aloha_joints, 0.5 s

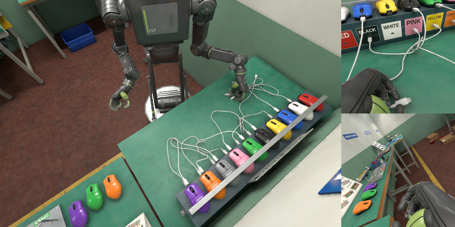R joints -25 12 -14 128 -55 -55 140, 406 -260 106, 92 16 -35, 17 -99 -1, 10, tips 17 29 107, 18 65 108, 6 43 74, -10 40 66, -22 39 59. L joints -13 -1 45 116 39 -72 0, 340 384 -1, 25 -42 -87, -84 -54 1, 2, tips 19 -34 106, 18 -57 108, 7 -44 67, -10 -40 59, -21 -40 54. Torso joints 456. Base. Camera 871 -4 855, -48 0 -87, 10 99 -5
[-0.222, -0.015, 0.777, 2.022, 0.678, -1.256, 0.008, 0.02, 0.019, -0.034, 0.106, 0.018, -0.057, 0.108, 0.007, -0.044, 0.067, -0.010, -0.040, 0.059, -0.021, -0.040, 0.054, -0.428, 0.214, -0.243, 2.237, -0.960, -0.955, 2.449, 0.10, 0.017, 0.029, 0.107, 0.018, 0.065, 0.108, 0.006, 0.043, 0.074, -0.010, 0.040, 0.066, -0.022, 0.039, 0.059, 0.456, 0.000, 0.000, 0.000]

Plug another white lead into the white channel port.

[-0.322, 0.118, 0.737, 2.220, 0.567, -1.262, 0.472, 0.01, 0.018, -0.040, 0.103, 0.020, -0.050, 0.105, 0.007, -0.045, 0.063, -0.011, -0.042, 0.056, -0.021, -0.041, 0.052, -0.428, 0.214, -0.243, 2.236, -0.961, -0.955, 2.449, 0.11, 0.017, 0.029, 0.106, 0.018, 0.064, 0.108, 0.006, 0.043, 0.074, -0.010, 0.040, 0.066, -0.021, 0.039, 0.059, 0.456, 0.000, 0.000, 0.000]
